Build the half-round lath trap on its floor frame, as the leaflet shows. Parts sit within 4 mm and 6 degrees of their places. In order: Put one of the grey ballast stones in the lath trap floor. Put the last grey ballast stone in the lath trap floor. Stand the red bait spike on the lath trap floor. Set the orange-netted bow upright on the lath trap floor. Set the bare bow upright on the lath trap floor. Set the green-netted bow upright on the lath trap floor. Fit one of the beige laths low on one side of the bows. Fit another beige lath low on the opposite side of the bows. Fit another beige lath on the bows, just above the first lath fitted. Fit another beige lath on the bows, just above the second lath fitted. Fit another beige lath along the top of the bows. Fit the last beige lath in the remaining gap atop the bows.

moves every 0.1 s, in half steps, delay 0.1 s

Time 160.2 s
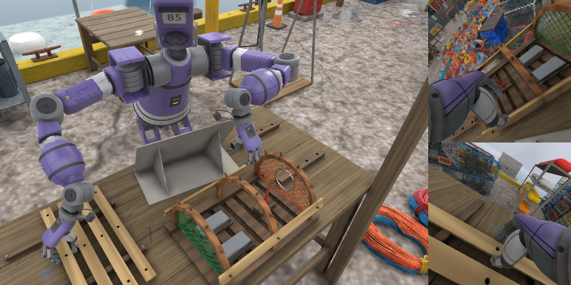C540 R385731383506600492421500438035t515522625i521573625m504572625r487573622e368643457 L530686457489596525437474573045t515483624i521423625m504423625r488423622e571630519

R500500500t500499500i500496500m500500499r500495500
Ri500496500r500501500
Ri500496500
Rt500506499i499499500m500498500r500499500
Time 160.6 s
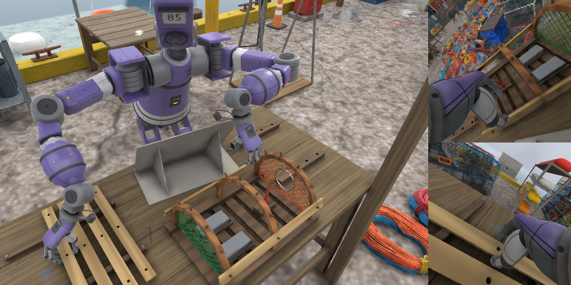C540 R385732383506600492421500438034t515520625i521570625m504570625r487569622e368644457 L530686457489596525437474573045t515483624i521423625m504423625r488423622e571630519

Rt501512498i499496499m500496500r500498500
Rt501518496i499492498m500494499
Rt502518496i500490498r501497499
Rt501518496m500494499
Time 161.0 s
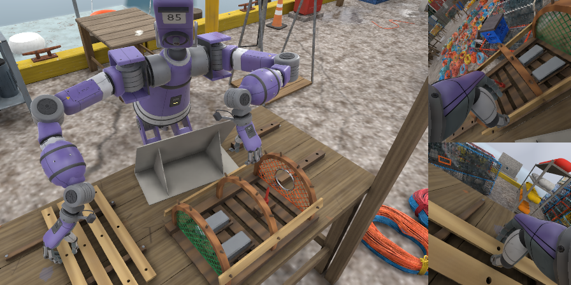C540 R385732383506600492421500438032t515523624i521569625m504570625r487570622e368644457 L530686457489596525437474573045t515483624i521423625m504423625r488423622e571630519

R500498500i500489498 Lt500496500i500503500m500503500r500503500
R500484500i500489497 L500498500497502497500t500494500i500505500m500505500r500505500
R500466500 L500496500491502495500t500494500i500505500m500505500r500505500
R500448500500498500500 L498492496485502493500t500495500i500505500m500505500r500505500
